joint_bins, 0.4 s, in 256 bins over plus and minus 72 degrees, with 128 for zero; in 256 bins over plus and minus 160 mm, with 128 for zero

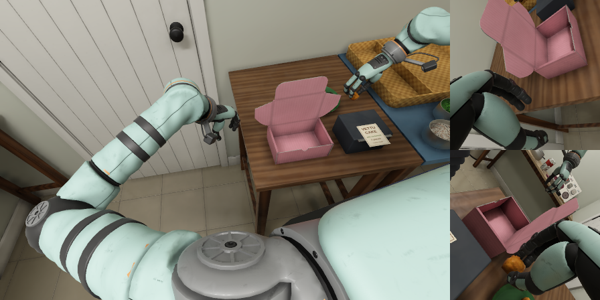R joints 54 82 -56 101 145 -64 -58, 454 -270 148, 10 12 -99, 3 99 13, 16, tips 12 25 104, 18 53 106, 3 54 105. L joints 51 61 -43 119 95 -73 14, 449 142 153, 8 4 -100, -42 91 0, 40, tips 12 -13 104, 18 -65 105, 4 -66 105. Torso joints 258. Base. Camera 50 226 614, 59 -11 -80, -30 -95 -9

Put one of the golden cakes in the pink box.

132 128 118 158 88 155 170 5 128 128 128 128 128 128 128 128 128 128 128 128 128 128 128 128 125 128 128 128 128 128 128 128 128 128 128 128 128 128
